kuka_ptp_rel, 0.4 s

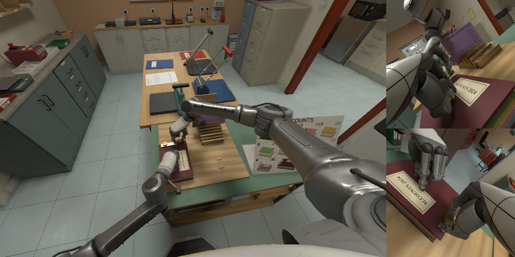R joints 60 29 -69 74 101 -59 -62, 638 -24 943, 0 0 -100, -25 97 0, 8, tips 16 34 134, 18 69 136, 7 47 73, -11 44 64. L joints 8 23 -57 99 -48 -36 74, 534 -3 931, 52 -24 -82, -75 33 -57, 0, tips 22 -48 87, 18 -52 135, 7 -47 80, -11 -43 71. Torso joints 907. Base. Head -10 48. Camera 133 -13 1603, 66 -12 -74, -17 -98 0

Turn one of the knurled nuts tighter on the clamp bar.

R: PTP_REL {A1 -1.03, A2 4.56, A3 -4.40, A4 9.36, A5 -9.81, A6 12.37, A7 22.77}
R: GRIP(0.0)
R: SET_middle({middle_x 0.1, middle_y 0.1, middle_z -4.7})
R: SET_ring({ring_x 0.0, ring_y 0.8, ring_z -2.9})
L: PTP_REL {A1 0.06, A2 0.02, A3 -0.02, A4 0.03, A5 0.11, A6 -0.05, A7 -0.05}
